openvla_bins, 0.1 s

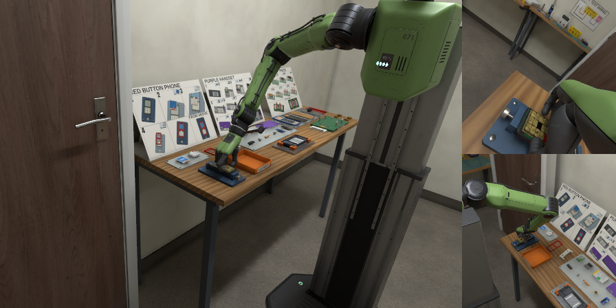R -16 60 1218, -9 91 40, -61 27 -74, 24, tips 16 19 106, 16 74 107, 6 44 75, -10 40 66. Base. Camera 584, 10 -91 -40

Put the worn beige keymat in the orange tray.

128 128 128 128 128 128 64 128 130 128 128 126 128 128 128 128 128 128 128 128 128 128
